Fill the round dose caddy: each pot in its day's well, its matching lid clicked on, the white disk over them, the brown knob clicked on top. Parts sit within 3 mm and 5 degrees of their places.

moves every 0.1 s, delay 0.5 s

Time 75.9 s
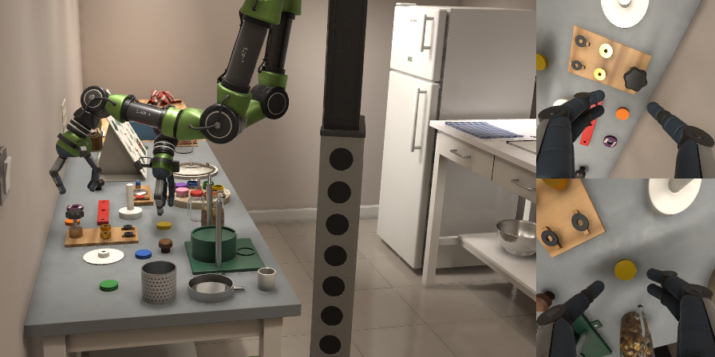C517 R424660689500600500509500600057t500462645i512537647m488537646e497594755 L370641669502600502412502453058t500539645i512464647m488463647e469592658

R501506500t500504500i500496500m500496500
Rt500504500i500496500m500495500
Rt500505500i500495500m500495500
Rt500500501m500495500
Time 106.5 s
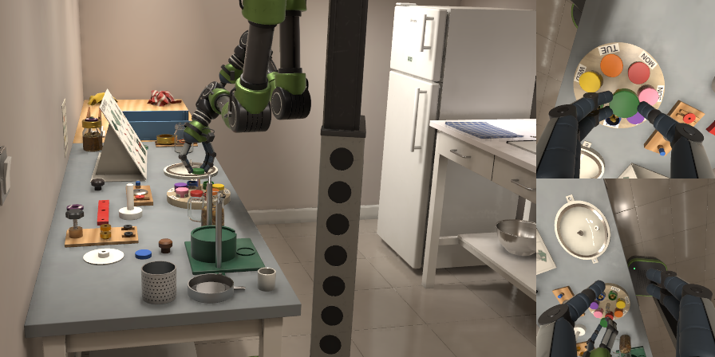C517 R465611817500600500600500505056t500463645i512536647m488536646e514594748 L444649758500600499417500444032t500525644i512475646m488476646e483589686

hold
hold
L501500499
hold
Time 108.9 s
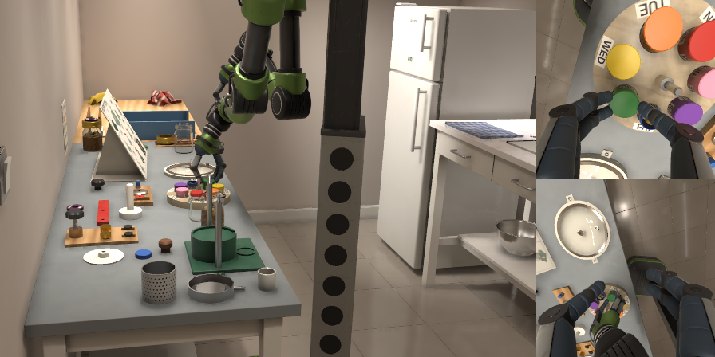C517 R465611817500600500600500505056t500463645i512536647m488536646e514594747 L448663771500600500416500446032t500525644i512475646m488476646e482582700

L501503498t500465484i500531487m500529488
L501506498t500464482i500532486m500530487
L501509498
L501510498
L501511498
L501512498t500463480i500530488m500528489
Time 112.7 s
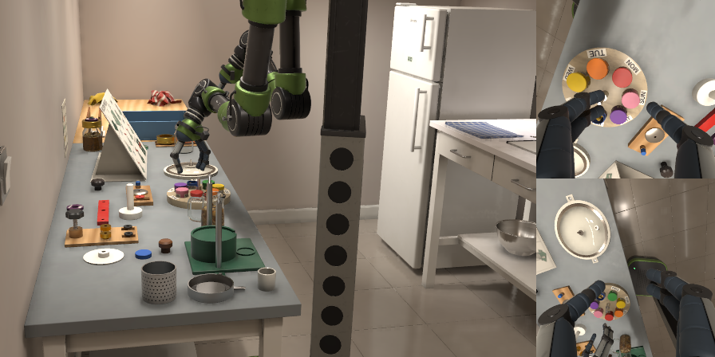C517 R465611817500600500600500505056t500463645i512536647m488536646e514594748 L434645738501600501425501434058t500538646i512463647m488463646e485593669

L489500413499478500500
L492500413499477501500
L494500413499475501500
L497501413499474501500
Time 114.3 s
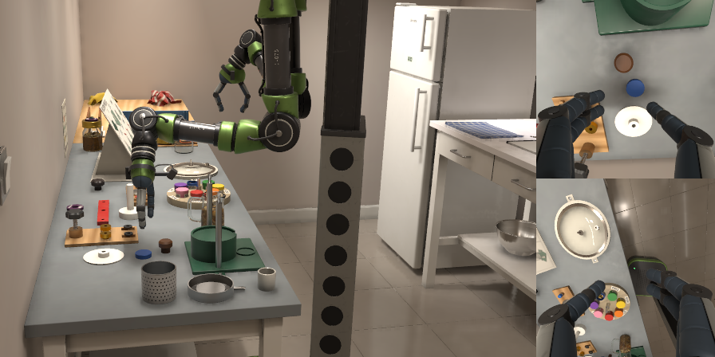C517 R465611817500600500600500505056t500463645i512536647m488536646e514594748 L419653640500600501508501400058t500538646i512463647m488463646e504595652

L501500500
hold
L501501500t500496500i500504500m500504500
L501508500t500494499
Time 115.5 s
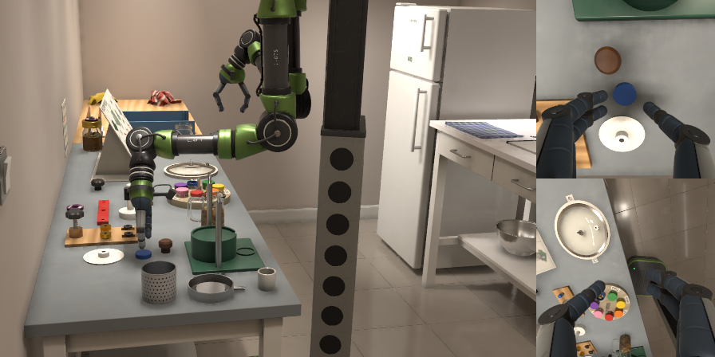C517 R465611817500600500600500505056t500463645i512536647m488536646e514594748 L419666636500600501511501401045t500531645i512469646m488469646e502595653

Lt500494500i500505500m500505500
Li500505500m500505500
Lt500499500i500501500m500501500
Lt500490497i500507498m500507498
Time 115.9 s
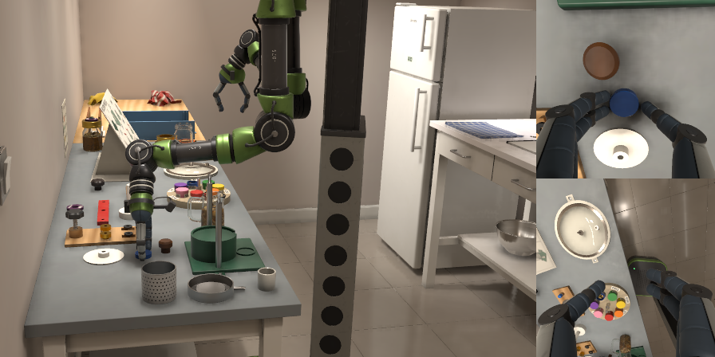C517 R465611817500600500600500505056t500463645i512536647m488536646e514594748 L419672636500600501511501401040t500529646i512472647m488472646e500595653

Lt500480493i500514495m500513496
Lt500474489i500520493m500519494
Lt500476490
Lm500519494
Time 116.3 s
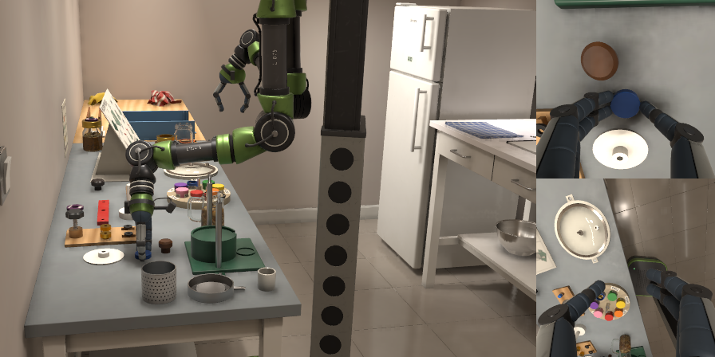C517 R465611817500600500600500505056t500463645i512536647m488536646e514594748 L419672636500600501511501401036t500528646i512475647m488475647e500595653

hold
L501498500t500477492
L501488500500503500500
L500474502500507500500
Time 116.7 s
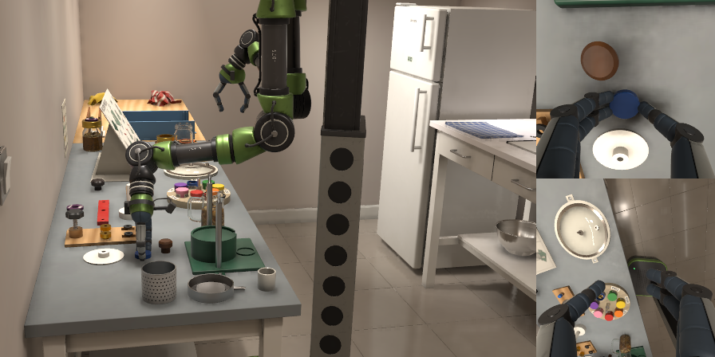C517 R465611817500600500600500505056t500463645i512536647m488536646e514594748 L419673636500600501511501401032t500525644i512476646m488475646e500595653

L500456508500517500500
L499445518500526500500
L498442533500534500500
L497447548500538500500
L496458562500539500500
L495470571500540500500
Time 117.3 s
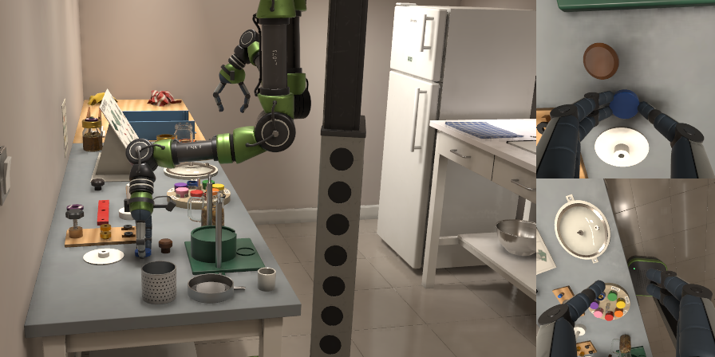C517 R465611817500600500600500505056t500463645i512536647m488536646e514594748 L419668636500600502507501400032t500525644i512476646m488475646e503595653

L494482576501540500500
L494490579501540500500
L495496580501540500500
L496498581501540501500
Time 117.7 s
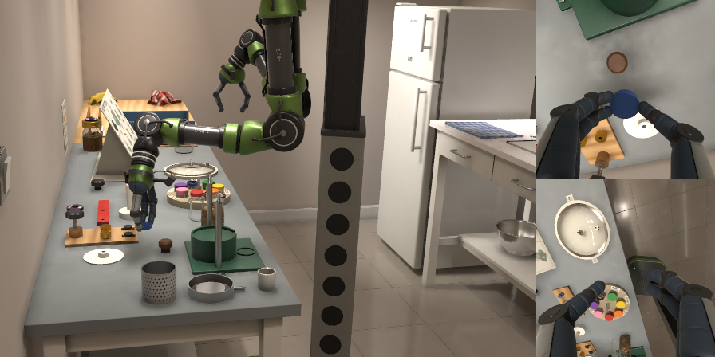C517 R465611817500600500600500505056t500463645i512536647m488536646e514594748 L418651646501600501473501404032t500525644i512476646m488475646e508594650

L499500582501540500500
L501500582501540500500
L504500582501541500500
L507500581501541500500
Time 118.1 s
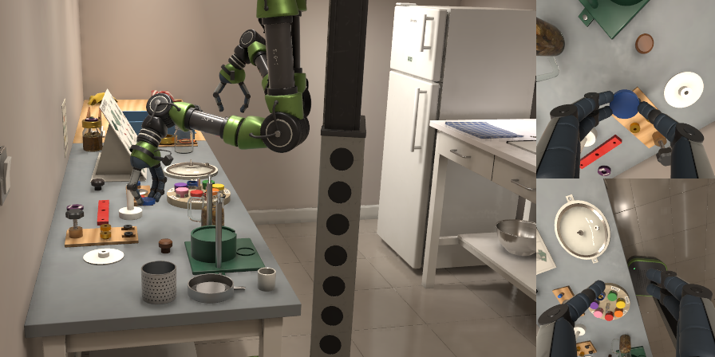C517 R465611817500600500600500505056t500463645i512536647m488536646e514594748 L417645670501600500435501424032t500525644i512476646m488475646e505594647

L510500581502540500500
L513501581502540500500
L515500580501540500500
L517500580501540500500
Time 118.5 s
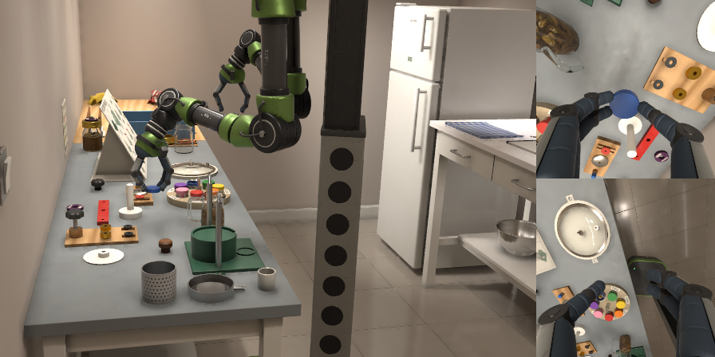C517 R465611817500600500600500505056t500463645i512536647m488536646e514594748 L417645695501600499409501458032t500525644i512476646m488475646e498595648

L519500579501540500500
L521501579501540500500
L522503578502541500500
L523507577502540499500
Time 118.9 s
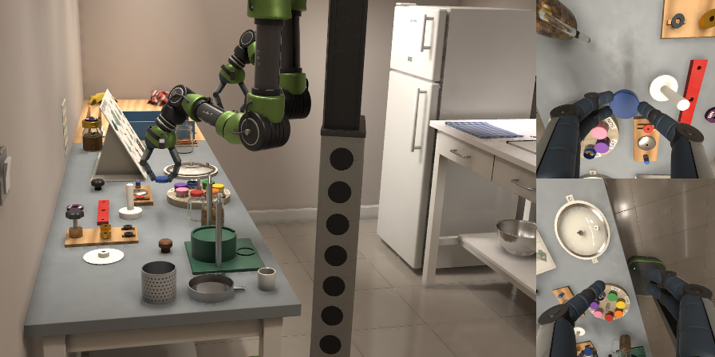C517 R465611817500600500600500505056t500463645i512536647m488536646e514594748 L420645716501600499400501495032t500525644i512476646m488475646e493595653

L522513573502539499500
L520519566501536500500
L514525548501528500500
L508528529501519500500
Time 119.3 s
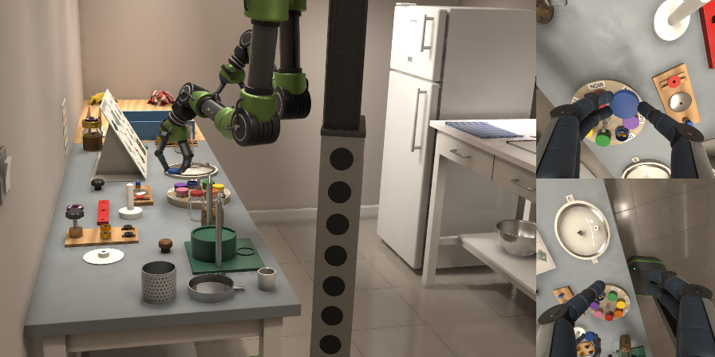C517 R465611817500600500600500505056t500463645i512536647m488536646e514594748 L427645744500600499409501542032t500525644i512476646m488475646e487594665

L504522512
L502514503
L501505500
hold
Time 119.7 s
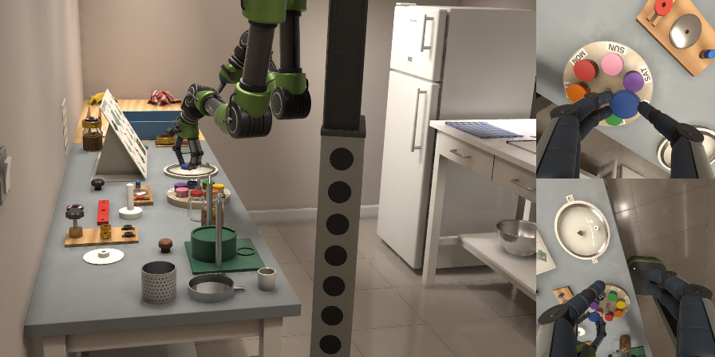C517 R465611817500600500600500505056t500463645i512536647m488536646e514594748 L433648764500600499430501572032t500525644i512476646m488475646e483592674

Lt500478492i500520493m500520493
hold
hold
L501501499
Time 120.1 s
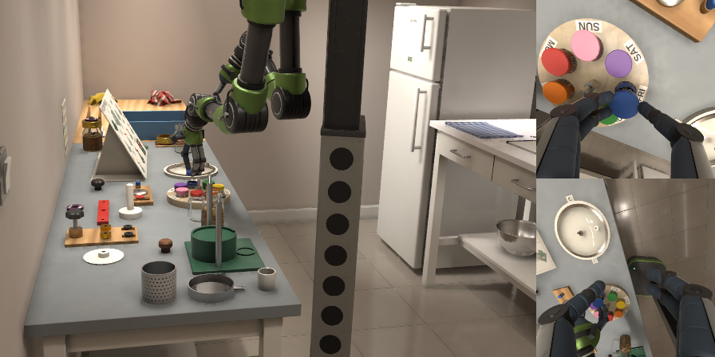C517 R465611817500600500600500505056t500463645i512536647m488536646e514594747 L435656771500600499443501582032t500525644i512476646m488475646e481591679

L501504499
L501506499
L501507499
L501507499
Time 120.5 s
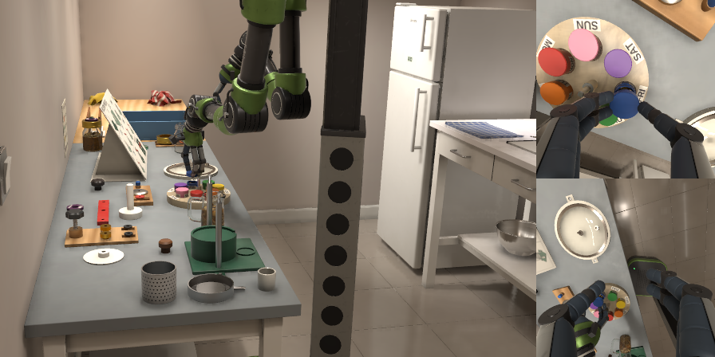C517 R465611817500600500600500505056t500463645i512536647m488536646e514594748 L435656771500600499443501582032t500525644i512476646m488476646e481591679

L501507499
L501507499
L501507499
L501507499
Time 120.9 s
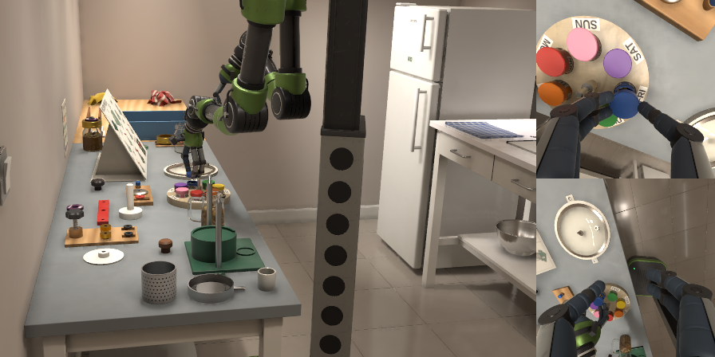C517 R465611817500600500600500505056t500463645i512536647m488536646e514594748 L435658771500600500443501582032t500525644i512476646m488476646e481591679

L501506499
L501505499
L501505499
L501505499
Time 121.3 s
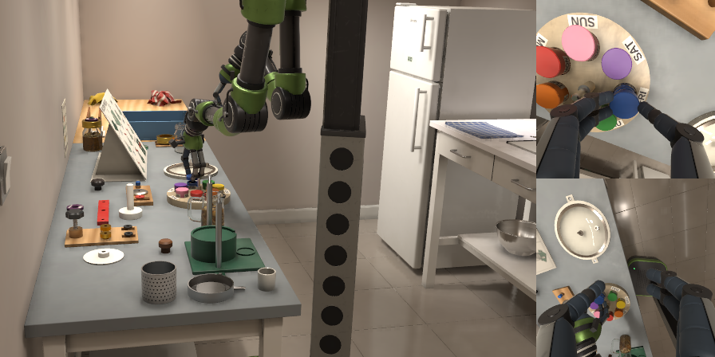C517 R465611817500600500600500505056t500463645i512536647m488536646e514594748 L435660771500600499443501582032t500525644i512476646m488476646e481590679

L501506498
L501506498
L500499499
hold
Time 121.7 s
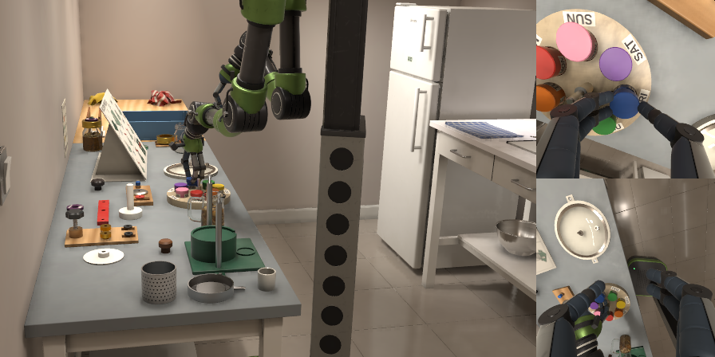C517 R465611817500600500600500505056t500463645i512536647m488536646e514594748 L435662771500600499443501582032t500525644i512476646m488476646e481590680

L500499499
hold
hold
hold
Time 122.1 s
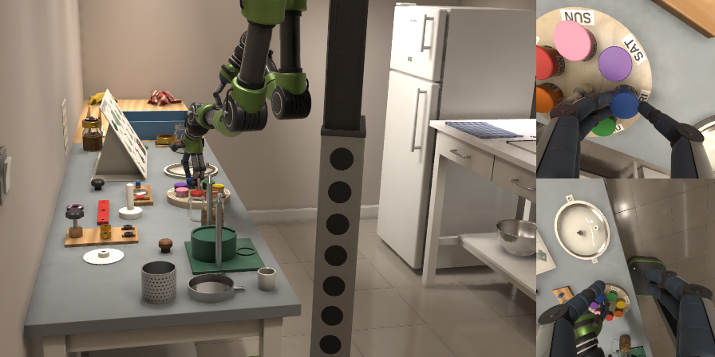C517 R465611817500600500600500505056t500463645i512536647m488536646e514594748 L435663771500600500443501582032t500525644i512476646m488476646e481590680

L501500498
L501499497
L502498497
hold
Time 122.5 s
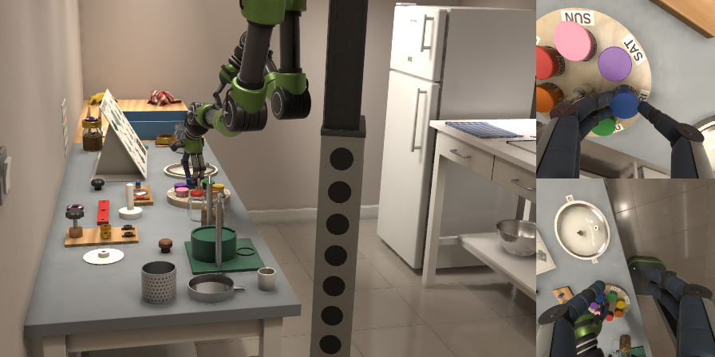C517 R465611817500600500600500505056t500463645i512536647m488536646e514594748 L435662771500600499443501582032t500525644i512476646m488476646e481590680

L502499498
L501500499
L501502499
L501504499
L501506499
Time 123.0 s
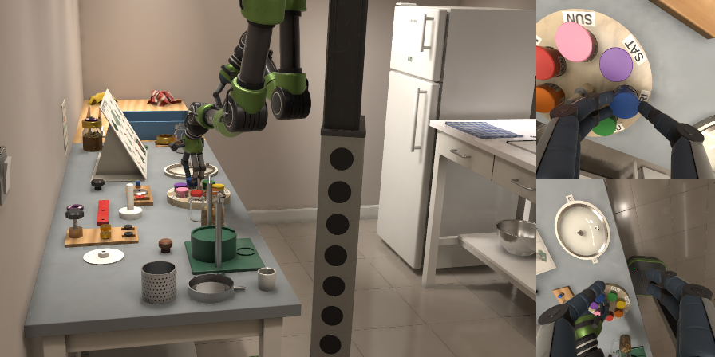C517 R465611817500600500600500505056t500463645i512536647m488536646e514594748 L435662771500600499443501582032t500525645i512476646m488476646e481590680

L501505499
L501503499
hold
hold
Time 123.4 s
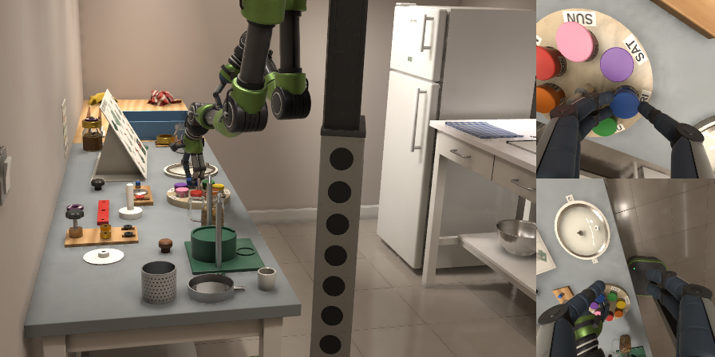C517 R465611817500600500600500505056t500463645i512536647m488536646e514594748 L436663771500600499443501582032t500525645i512476646m488476646e481590679

L501502499t500473489i500524491m500524491
L501504499t500465483i500530487m500530487
L501507498t500464482i500531486m500531486
L501509498
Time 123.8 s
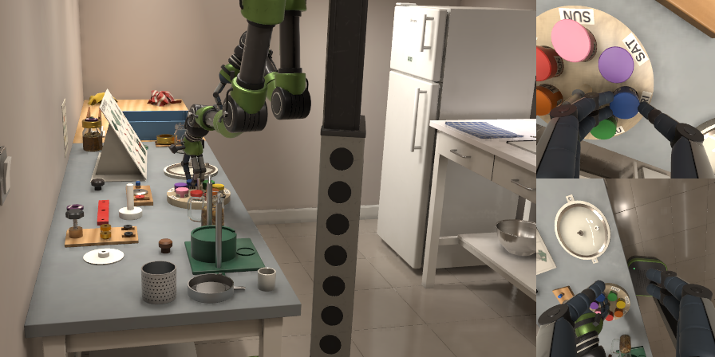C517 R465611817500600500600500505056t500463645i512536647m488536646e514594748 L435664771500600500443501582032t500525645i512476646m488476646e481590680

L501512498
L501513498i500531487
L501513498t500463480i500531488m500530488
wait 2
L502512497
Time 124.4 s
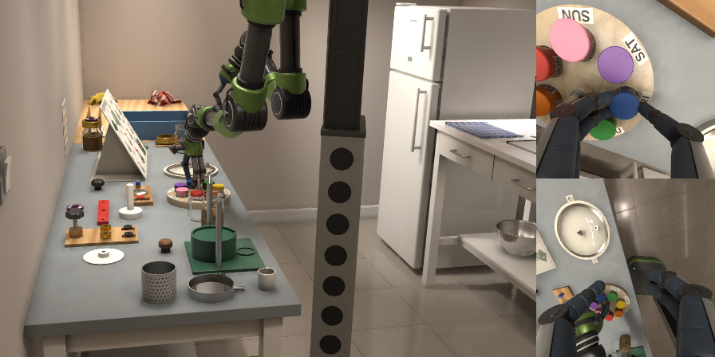C517 R465611817500600500600500505056t500463645i512536647m488536646e514594747 L435664771500600500443500582031t500524644i512476645m488476645e481590680

hold
hold
L502506497t500474488i500523492m500522493
L502502497t500492498i500507499m500507499
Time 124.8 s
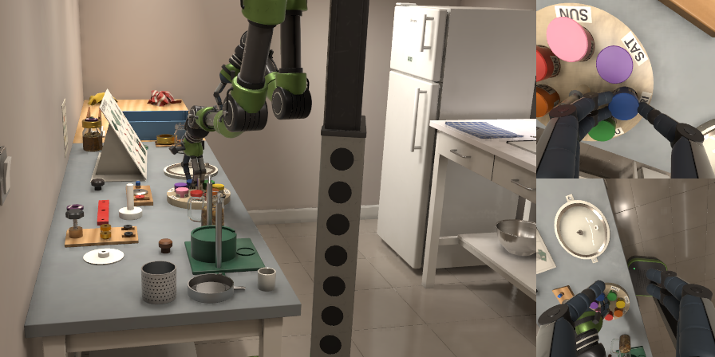C517 R466611817500600500600500505056t500463645i512536647m488536646e514594747 L435665771500600500443500582031t500523643i512475646m488475645e480590681

L502501497t500501500i500499500m500499500
Lt500502500i500498500m500498500
Lt500502500i500497500m500497500
Lt500503500i500495500m500496500
Lt500508501i500493500m500493501
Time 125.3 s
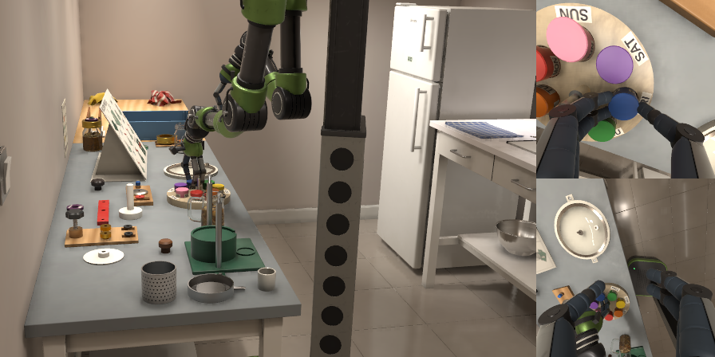C517 R465611817500600500600500505056t500463645i512536647m488536646e514594748 L435665771500600500443501582032t500524643i512475646m488475645e481590681

Lt500509502
Lt500506502i500494501
Li500494501
Li500493501
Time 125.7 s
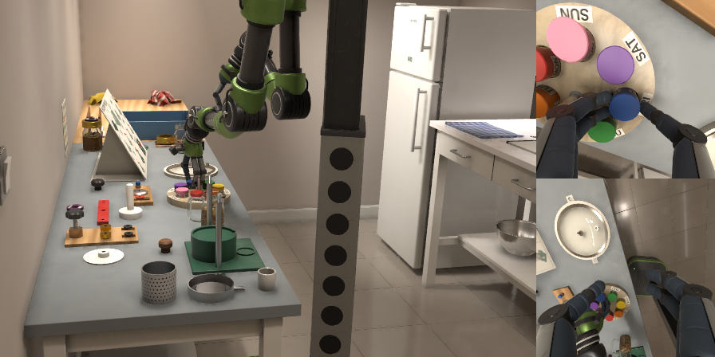C517 R465611817500600500600500505056t500463645i512536647m488536646e514594748 L436665771500600499443501582038t500527644i512472646m488472645e481590680

hold
Li500494500
hold
hold
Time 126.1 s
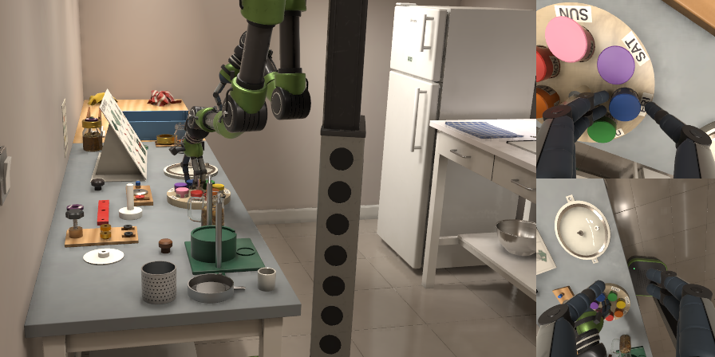C517 R465611817500600500600500505056t500463645i512536647m488536646e514594748 L436665771500600499443501582051t500536646i512468647m488466646e481590680

Li500495500
hold
L501490498
L501478497501499500500t500498500i500500499m500502501
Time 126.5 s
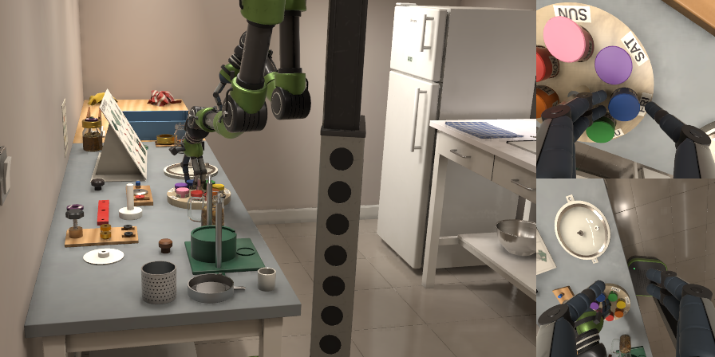C517 R465611817500600500600500505056t500463645i512536647m488536646e514594747 L436665771500600500443501582053t500536646i512466647m488466646e481590680

L498464488501494500500t500495499i500503499m500503500
L494454475500488500500t500488497i500510498m500509498
L489455456500483500500t500481494i500516497m500515496
L485463440500480500500t500503501i500501501m500499501
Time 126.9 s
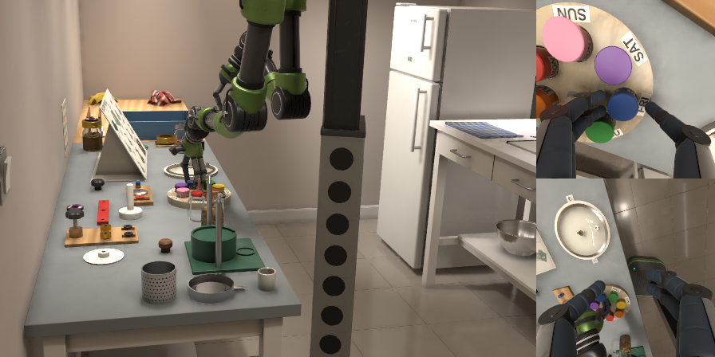C517 R465611817500600500600500505056t500463645i512536647m488536646e514594747 L436665771500600499443501582054t500536646i512464647m488466646e481590680

L482474429500478500500m500494502
L480483423500478500500
L480490421499478500500m500496500
L480495419499478500500
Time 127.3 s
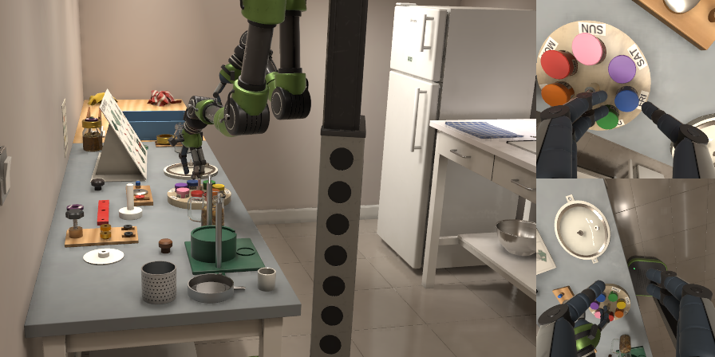C517 R465611817500600500600500505056t500463645i512536647m488536646e514594747 L434655767501600500438500578040t500528644i512469645m488471646e482591676

L480497419499478500500
L480499419499477500500
L480500420499477500500
L480501420499478501500
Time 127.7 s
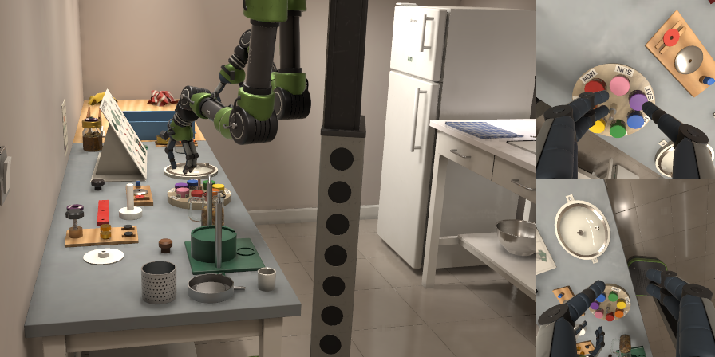C517 R465611817500600500600500505056t500463645i512536647m488536646e514594748 L427646743501600501420500560047t500533646i512469647m488469647e489595660

L480501420499478501500
L480501420499478501500
L480500420499478500500
L479500420499478500500
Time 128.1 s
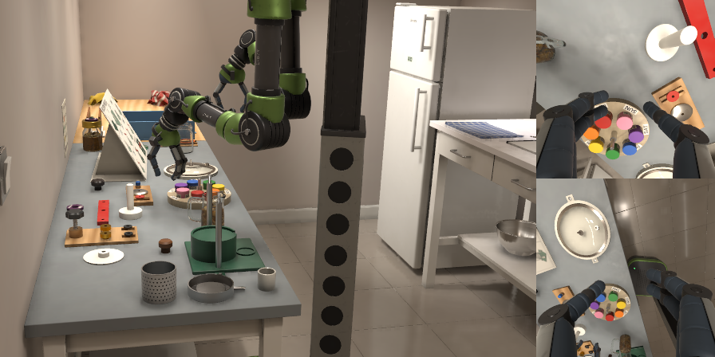C517 R465611817500600500600500505056t500463645i512536647m488536646e514594748 L420646718501600501408501539048t500533646i512468647m488468646e496595650

L479500419499478500500
L479501419499478500500
L479502419499478500500
L479504420499477501500
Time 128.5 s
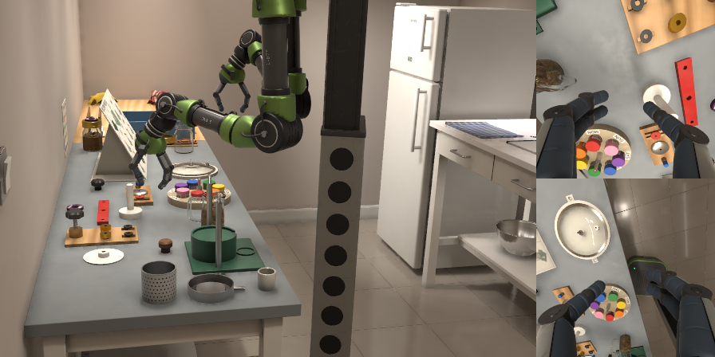C517 R465611817500600500600500505056t500463645i512536647m488536646e514594748 L412646694501600501401501516048t500533646i512468647m488468646e504594647

L479507420499477501500
L479512421499478501500
L481520426499479500500
L482528433499480500500
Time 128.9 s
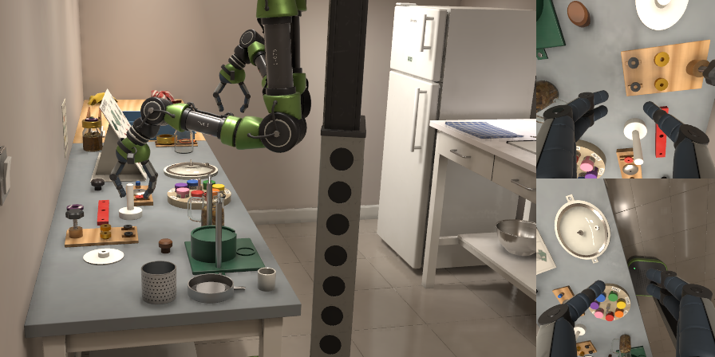C517 R465611817500600500600500505056t500463645i512536647m488536646e514594748 L405646669501600501400501492048t500533646i512468647m488468646e506594650

L487533450499483500500
L492533468499487500500
L496525484
L499515494499496501500
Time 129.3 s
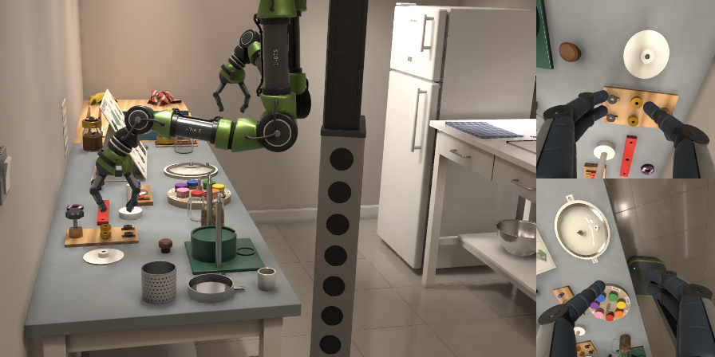C517 R465611817500600500600500505056t500463645i512536647m488536646e514594748 L398649646500600502405501469048t500533646i512468647m488468646e501595653

L500506498499498501500
hold
hold
hold
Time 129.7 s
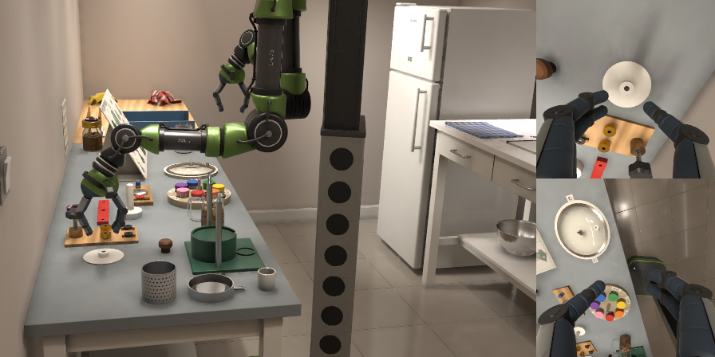C517 R465611817500600500600500505056t500463645i512536647m488536646e514594748 L394658633501600502411501455048t500533646i512468647m488468646e495595653

L501511500t500497500i500503500m500502500
L502522500499500500500t500494500i500505500m500505500
L503530500i500505500
L503529500t500494500i500505500m500505500
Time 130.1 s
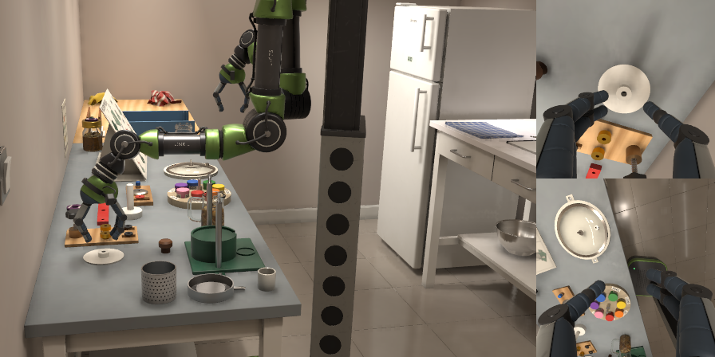C517 R465611817500600500600500505056t500463645i512536647m488536646e514594748 L394661633500600501412501453048t500533646i512468647m488468646e494595653

L502521500t500494500i500505500m500505500
L501513500t500494500i500505500m500505500
Lt500494500i500505500m500505500
Lt500494500i500505500m500505500
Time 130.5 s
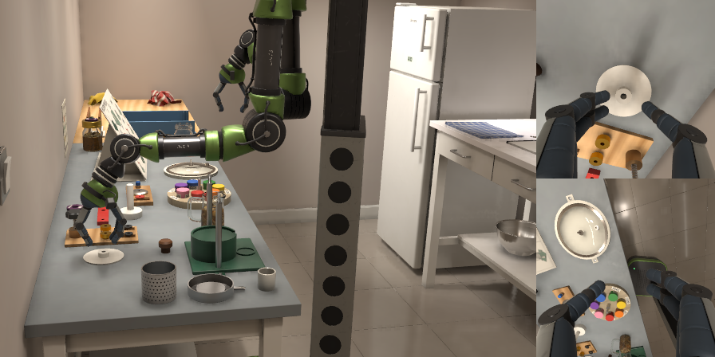C517 R465611817500600500600500505056t500463645i512536647m488536646e514594748 L394666632500600500412500453040t500529646i512472647m488472646e494595653

Lt500494500i500505500m500505500
Lt500494500i500506500m500500501
Lt500494500i500500499m500499500
Lt500497499i500503499m500503499
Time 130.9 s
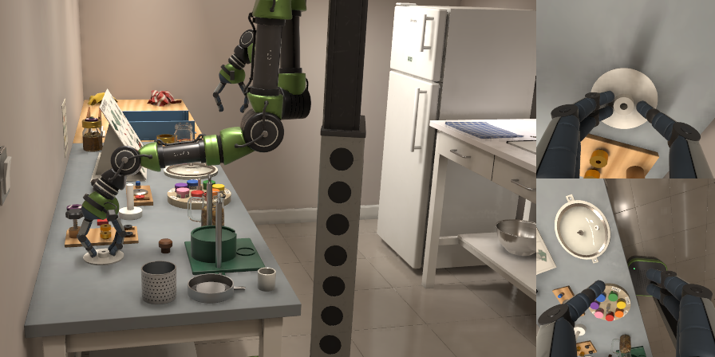C517 R465611817500600500600500505056t500463645i512536647m488536646e514594748 L394671632500600500412500453029t500523646i512477647m488476646e493595653

Lt500492496i500508497m500509497
Lt500487494i500514496m500514496
Lt500485493i500515495m500514495
Lm500513496
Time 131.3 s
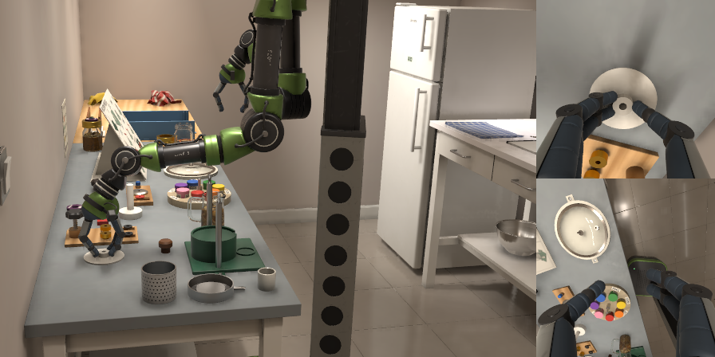C517 R465611817500600500600500505056t500463645i512536647m488536646e514594748 L394671632500600500412500453020t500516646i512480647m488478647e493595653

L502498500i500513496
L502488501500501500500
L502475503500502500500
L505459512500505500500
L509449524500508500500
L515448542500511500500
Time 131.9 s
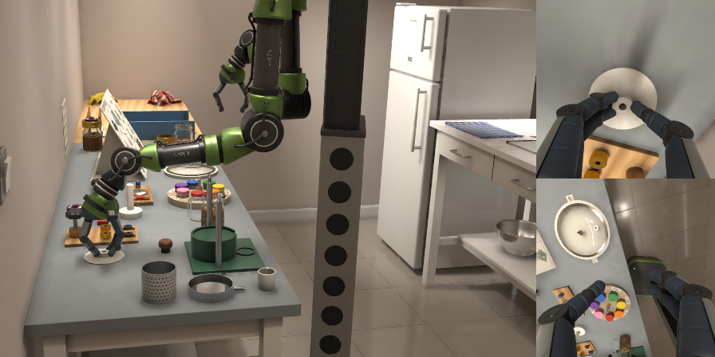C517 R465611817500600500600500505056t500463645i512536647m488536646e514594748 L394671633500600500412500453017t500515645i512482646m488481646e493595653

L521454556500512500500
L525465567500513500500
L527474573500513500500
L528483576501513500500
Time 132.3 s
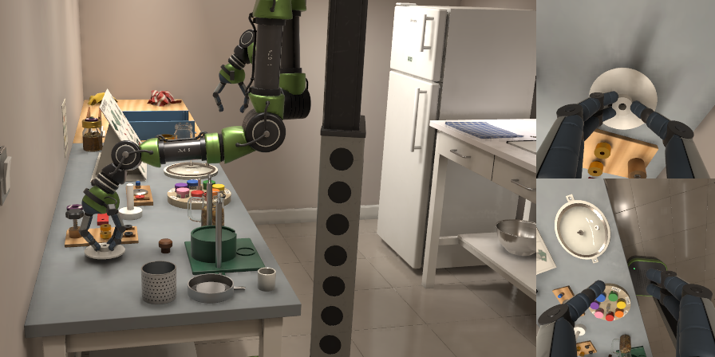C517 R465611817500600500600500505056t500463645i512536647m488536646e514594748 L395664634500600500411500455017t500515645i512482647m488481646e496595653

L528488577501513500500
L528492578501513500500
L528494578501512500500
L528495579501512499500
